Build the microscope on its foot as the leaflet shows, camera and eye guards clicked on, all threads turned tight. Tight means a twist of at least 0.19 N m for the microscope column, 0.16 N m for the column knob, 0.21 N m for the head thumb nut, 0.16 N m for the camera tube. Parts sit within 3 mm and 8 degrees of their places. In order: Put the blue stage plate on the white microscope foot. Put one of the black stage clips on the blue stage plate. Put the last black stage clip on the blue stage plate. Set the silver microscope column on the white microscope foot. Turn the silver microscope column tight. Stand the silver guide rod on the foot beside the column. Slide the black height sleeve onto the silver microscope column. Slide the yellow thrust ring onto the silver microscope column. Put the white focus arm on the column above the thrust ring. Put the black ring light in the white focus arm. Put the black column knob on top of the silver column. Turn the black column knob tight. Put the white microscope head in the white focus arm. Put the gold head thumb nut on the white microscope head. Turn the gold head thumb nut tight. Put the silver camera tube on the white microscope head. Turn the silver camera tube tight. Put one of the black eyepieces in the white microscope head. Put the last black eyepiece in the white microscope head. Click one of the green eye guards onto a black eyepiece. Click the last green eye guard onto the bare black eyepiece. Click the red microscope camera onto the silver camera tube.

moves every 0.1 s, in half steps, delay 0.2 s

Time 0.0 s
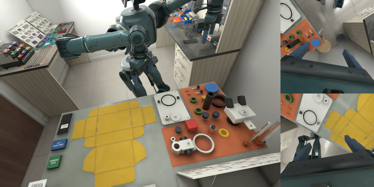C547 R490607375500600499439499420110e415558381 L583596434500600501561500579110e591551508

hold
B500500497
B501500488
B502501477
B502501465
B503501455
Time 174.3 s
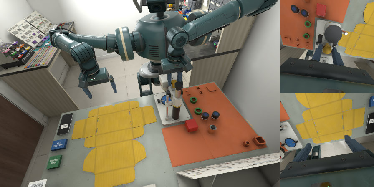C547 R440607355499600500401499486110e391558412 L525610364500600499405500468033e595538385

L499500502499384502500
L502500501500392503485e477462528
L500500500500432503500
L500500500500476500500
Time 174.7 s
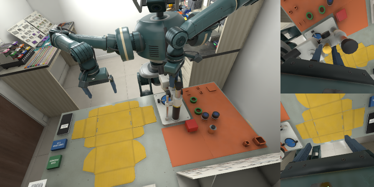C547 R440607355499600500401499486110e391558412 L525610364500600499463499407029e590530390

hold
L500500500500510500500
L500500500500550500500
L500500500501594498500
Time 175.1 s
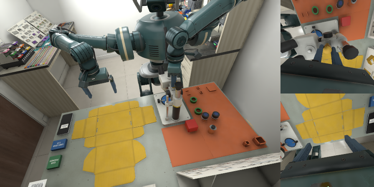C547 R440607355499600500401499486110e391558412 L525610364500600499471499404027e590529391

L500500500500614497500
L500500500500616497500
L501500498501616498500
L501500498501616498500
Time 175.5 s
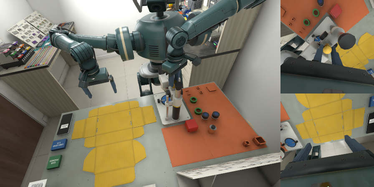C547 R440607355499600500401499486110e391558412 L525610364501600499412500453027e594536385

L500500497501616498500
L500500497500618497500e508532483
L500500497500618497500
L500500497500616497500
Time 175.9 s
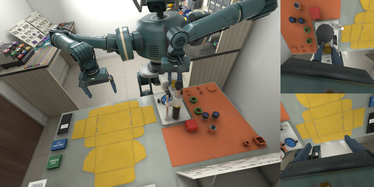C547 R440607355499600500401499486110e391558412 L525610364501600499408501538027e597545381

L500500497500616500500
L500500497500618500500e506526487
L498500499500618497500
L498500499500616497500
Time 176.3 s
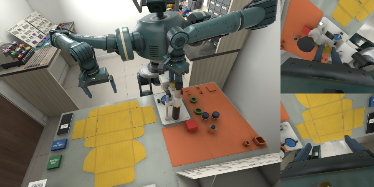C547 R440607355499600500401499486110e391558412 L525610364500600499471501596026e599552377

L500500500501616498500
L500500500500618500500
L500500500501618498500
L500500500501616498500e498520493
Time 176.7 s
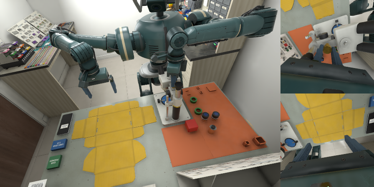C547 R440607355499600500401499486110e391558412 L525610364500600499565501576026e599558374

L500500500501616498500
L500500500500618497500
L500502500500618497500
L502502501500616497500
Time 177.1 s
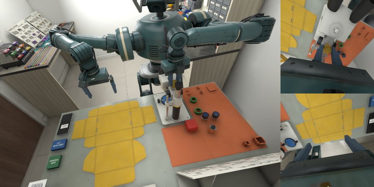C547 R440607355499600500401499486110e391558412 L524610364500600499600500509026e599563373

L502502501500616497500
L503502500501618496500e497516495
L503502500501618496500
L503502500500610497500
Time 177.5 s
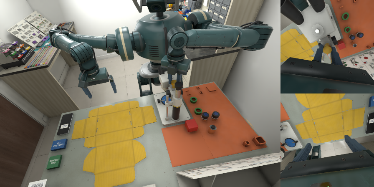C547 R440607355499600500401499486110e391558412 L524610364500600499570499429026e598568371

L503502500500568497500
L503502500500524497500
hold
hold
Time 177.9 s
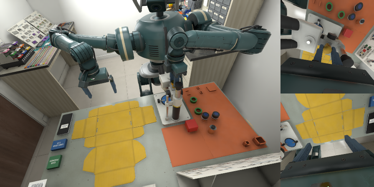C547 R440607355499600500401499486110e391558412 L524610364500600499525499403026e598571371

L501502498500500500510
L501502498500500500507
hold
hold
L500498500498490499500
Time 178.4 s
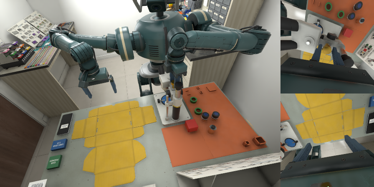C547 R440607355499600500401499485110e391558412 L525611364500600499524499403033e598571371

L500498500500450500500
L500500500499406502500
L500500500499386502500e505476507
L502500501500384503500
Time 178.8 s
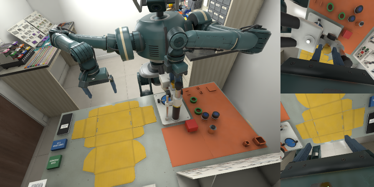C547 R440607355499600500401499486110e391558412 L525611363500600499558499419033e598569371

L500500500500384503500
L500500500500382503500
L499500502500382503500e501474508
L500500500499384502500
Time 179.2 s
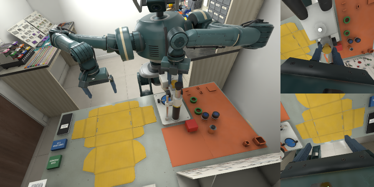C547 R440607355499600500401499486110e391558412 L525611364500600499598500482033e599565372

L500500500500384500500
L500500500500382503500
L500498500500382503500e500472510
L500498500500382503500
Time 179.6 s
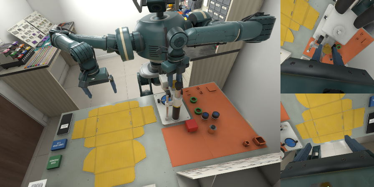C547 R440607355499600500401499486110e391558412 L525611364501600499576500564033e599559374

L499500502499384502500
L500500500499384502500
L498500499500384503500e496468515
L500500500500382503500
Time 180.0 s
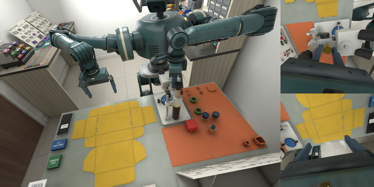C547 R440607355499600500401499486110e391558412 L525611364501600499498501600033e599553376

L499500502499384502500
L500498500499384502500
L500500500500384503500
L500500500500382503500e489462520
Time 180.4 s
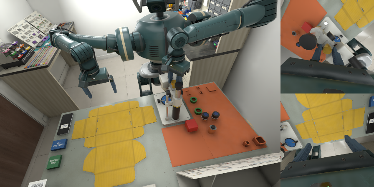C547 R440607355499600500401499486110e391558412 L525611364500600499415501553033e598546380

L499500502500382500500
L499498502500382500500
L500500500500384503500
L500500500500384503500
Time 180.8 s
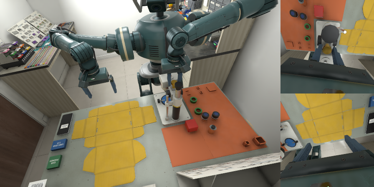C547 R440607355499600500401499486110e391558412 L525611364501600499406501467033e595538384

L500500500499382502500e477460528
L498500499499392502484
L500500500500434500500
L500500500500476500500
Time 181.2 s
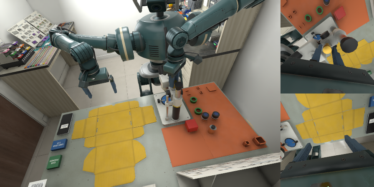C547 R440607355499600500401499486110e391558412 L525611364501600499455499411033e591531390

hold
L500500500500508500500
L500500500500550500500
L500500500501594498500
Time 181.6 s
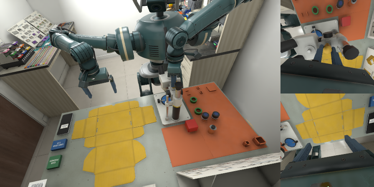C547 R440607355499600500401499486110e391558412 L525611364501600499472499404026e590530390

L501500498501614498500
L501500498501616498500
L500500497501616498500
L500500497501618498500e512532482
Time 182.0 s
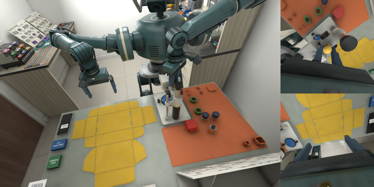C547 R440607355499600500401499486110e391558412 L525611364501600499412500452026e595538385

L500500497500618500500
L500500497498616499500
L500500497498616499500
L500500497500616500500
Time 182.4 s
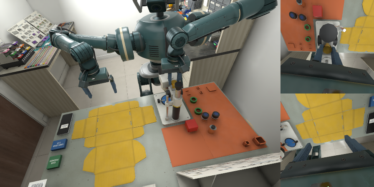C547 R440607355499600500401499486110e391558412 L525611364501600499408501538026e597545380

L500500497501618498500
L498500499500618497500e503526487
L498500499500618500500
L498500499500616500500
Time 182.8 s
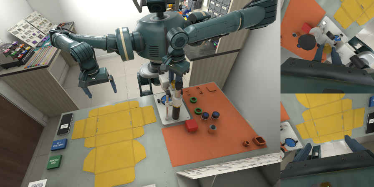C547 R440607355499600500401499486110e391558412 L525611364501600499471501596026e599552377

L498500499501616498500
L498500499500618497500e498522490
L498500499501618498500
L500500500501618498500
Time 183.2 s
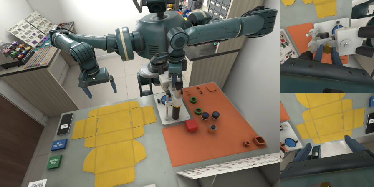C547 R440607355499600500401499486110e391558412 L525611364501600499546500589026e599559374

L500500500501618498500
L500500500501618498500e498520493
L502500501501616498500
L502500501500616497500
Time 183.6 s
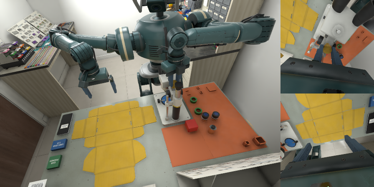C547 R440607355499600500401499486110e391558412 L525611363500600499598500520026e599564373

L502500501500618497500
L502500501500618497500
L502502501500618497500
L503502500500610497500e497510497
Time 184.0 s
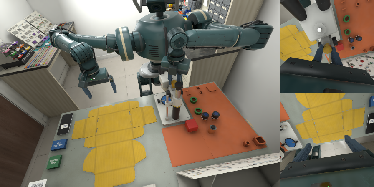C547 R440607355500600500401499486110e391558412 L524611364500600499570499429026e598569371

L503502500500568497500
L503502500500524497500
hold
hold
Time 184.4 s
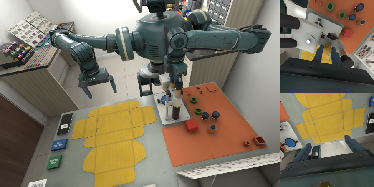C547 R440607355500600500401499486110e391558412 L524611364500600499525499403026e598571371

L503500500498500499510
L503500500498500499507
hold
hold
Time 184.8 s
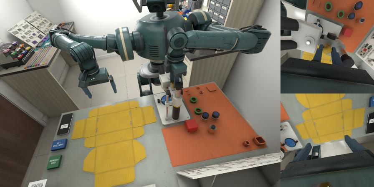C547 R440607355499600500401499486110e391558412 L525611364500600499524499403033e598571371

L500502500500474500500
L500502500502428501500
L500500500502396501500
L500498500499388502500
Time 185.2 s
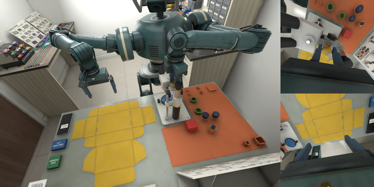C547 R440607355499600500401499486110e391558412 L525611364500600499548499412033e598570371

L498498499499388502500
L500500500500386503500
L500500500500386503500e504474508
L500500500499388502500
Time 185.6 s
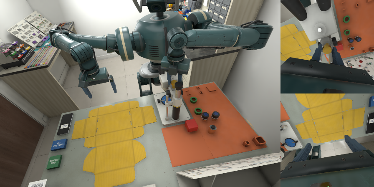C547 R440607355499600500401499486110e391558412 L525611364500600499598499478033e599566372

L500500500499386502500
L499500502500388503500
L500500500500388503500
L500500500500386503500e500472510
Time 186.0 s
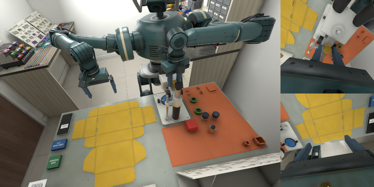C547 R440607355499600500401499486110e391558412 L525611364500600499574500567033e599561374

L500498500500386503500
L500498500499388502500
L500500500500388500500
L500500500500386503500
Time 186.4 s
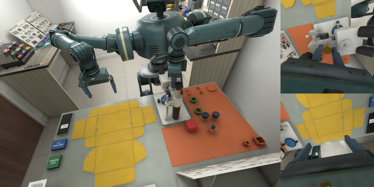C547 R440607355499600500401499486110e391558412 L525611364500600499508501600033e599555376

L500500500500386503500e497466516
L500500500499386502500
L497498500499388502500
L499500502500388503500
